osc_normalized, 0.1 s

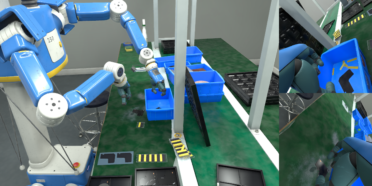R 464 -69 768, 19 -16 -97, 14 98 -14, 29, tips 16 16 107, 16 78 108, 6 43 74. L 625 -20 781, 11 -16 -98, -54 82 -20, 29, tips 16 -17 107, 16 -78 107, 6 -43 74. Base. Camera 607 -1076 1345, -7 89 -46, 100 5 -5

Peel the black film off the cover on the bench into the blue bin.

[-0.041, -0.047, 0.049, -0.029, 0.007, 0.015, 0.38, 0.000, 0.000, 0.000, 0.000, 0.000, 0.000, 0.000, 0.000, 0.000, -0.011, 0.024, 0.073, -0.065, -0.049, 0.001, 0.40, 0.000, 0.000, 0.000, 0.000, 0.000, 0.000, 0.000, 0.000, 0.000, 0.000, 0.000, 0.000]
